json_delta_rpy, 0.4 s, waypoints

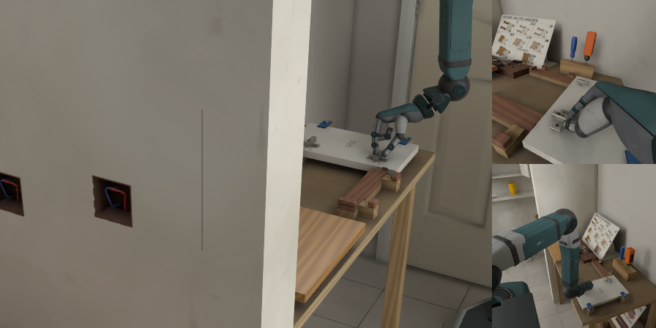R 374 -413 53, 56 -8 -82, -1 -100 9, 1, tips 16 35 124, 16 56 126, 7 45 62. Base. Camera 2148 96 825, -82 -40 -41, -45 89 2

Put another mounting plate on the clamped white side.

{"arm": {"position": {"x": -0.2, "y": 0.0, "z": -0.7}, "rotation": {"roll": 0.6, "pitch": 0.1, "yaw": -0.1}, "grip": 0.07, "thumb": {"thumb_x": 0.0, "thumb_y": -4.8, "thumb_z": 0.2}, "index": {"index_x": -0.1, "index_y": 4.5, "index_z": 0.1}, "middle": {"middle_x": 0.0, "middle_y": 0.1, "middle_z": 0.0}}}
